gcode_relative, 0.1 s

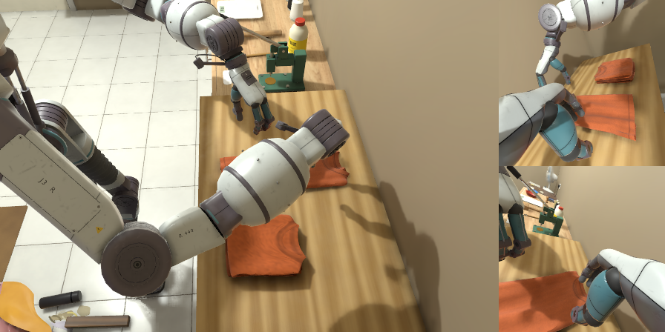R 723 -95 128, -2 8 -100, 58 81 5, 56, tips 21 20 154, 30 96 155, 6 97 155. L 537 39 123, -2 -9 -100, -67 74 -5, 56, tips 21 -20 153, 30 -96 154, 5 -96 155. Base. Camera 485 -731 922, 4 60 -80, 100 -7 0

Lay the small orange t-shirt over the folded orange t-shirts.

T1 G91 G1 X-7.3 Y-6.4 Z-3.3 A0.7 B0.0 C-2.9 S56.3
T2 G91 G1 X8.7 Y-2.3 Z-3.3 A-0.5 B0.2 C3.0 S56.3
